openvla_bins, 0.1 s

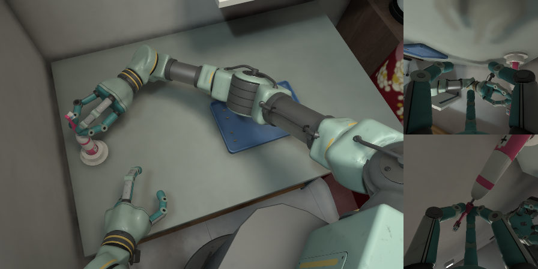R -278 -15 699, -59 71 -37, 80 55 -22, 4, tips 0 -18 146, 3 4 145, -6 4 146. L -139 123 697, 9 -50 86, -82 45 35, 74, tips 0 45 146, 39 -23 147, -39 -22 147. Camera 1616, 4 -42 -91

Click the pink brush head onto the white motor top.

128 129 130 128 128 128 92 128 128 128 128 128 128 128 128 128 128 128 128 128 128 128 134 128 128 128 128 128 128 128 128 128
